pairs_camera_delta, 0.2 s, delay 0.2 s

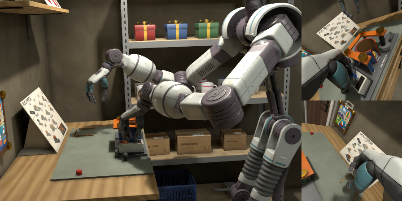R -286 -9 1965, 3 98 22, -86 14 -49, 34, tips 21 31 153, 34 85 155, 9 85 155. L -88 172 1690, 0 98 18, 91 7 -41, 12, tips 21 -39 153, 34 -71 154, 8 -71 154. Base. Camera 623, -3 -98 -22

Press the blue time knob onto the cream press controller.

R: position x=-3 y=-1 z=+0 grip=+1 thumb thumb_x=+0 thumb_y=+0 thumb_z=+0 index index_x=+0 index_y=+0 index_z=+0 middle middle_x=+0 middle_y=+0 middle_z=+0 | L: position x=+0 y=-1 z=-1 rotation rx=-0.2 ry=+0.1 rz=-0.4 grip=-11 thumb thumb_x=+2 thumb_y=-19 thumb_z=-6 index index_x=-2 index_y=+8 index_z=-3 middle middle_x=+0 middle_y=+8 middle_z=-3 | base forward=+0 left=+0 turn_left=+0.0
